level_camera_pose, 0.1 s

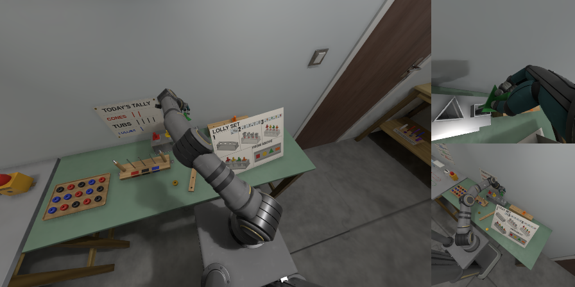R -171 551 606, 2 100 -1, 34 1 94, 10, tips 12 26 105, 18 48 105, 3 50 106. Base. Camera 757, 0 80 60, 100 0 0
R457638401502600499534501594010t500500500i500500500m500500500 B500500500

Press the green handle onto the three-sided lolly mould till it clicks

R447638398502600498533501594006t500502499i500499500m500498499
